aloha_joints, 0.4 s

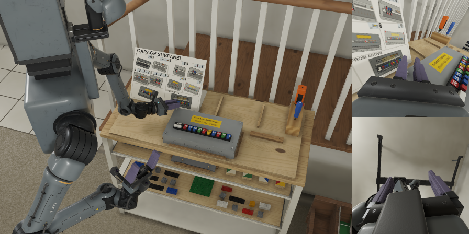R joints -43 23 -21 130 44 73 143, 240 -246 580, 38 0 92, 73 61 -31, 94. L joints 29 40 -118 52 68 -36 -87, 479 456 125, 95 24 -21, 24 -97 0, 20. Torso joints 715. Base. Camera 198 -1060 1625, 12 68 -72, 98 -21 -3
[0.512, 0.705, -2.053, 0.905, 1.191, -0.623, -1.512, 0.21, -0.752, 0.395, -0.362, 2.275, 0.772, 1.266, 2.494, 1.00, 0.715, 0.000, 0.000, 0.000]

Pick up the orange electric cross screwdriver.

[0.512, 0.706, -2.053, 0.903, 1.190, -0.622, -1.510, 0.21, -0.750, 0.394, -0.364, 2.274, 0.771, 1.266, 2.493, 1.00, 0.715, 0.014, 0.025, -0.074]
